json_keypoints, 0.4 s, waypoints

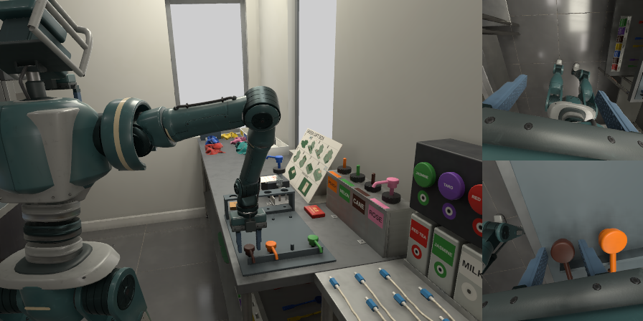R 194 -480 42, 0 0 -100, 26 -97 0, 50. L 322 144 487, 0 0 -100, 0 -100 0, 110. Base. Camera -697 -551 595, 96 9 -28, 8 -100 -5
{"right": {"points": [194.4, -480.4, 161.8, 185.3, -446.1, 41.9, 203.5, -514.0, 41.8]}, "left": {"points": [322.0, 143.9, 607.4, 321.9, 78.9, 487.4, 321.9, 208.9, 487.4]}, "base": [0.0, 0.0, 0.000]}

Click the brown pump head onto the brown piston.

{"right": {"points": [194.2, -480.0, 161.7, 187.6, -455.5, 41.8, 200.7, -504.1, 41.7]}, "left": {"points": [321.9, 144.1, 607.4, 321.9, 79.1, 487.4, 321.9, 209.1, 487.4]}}
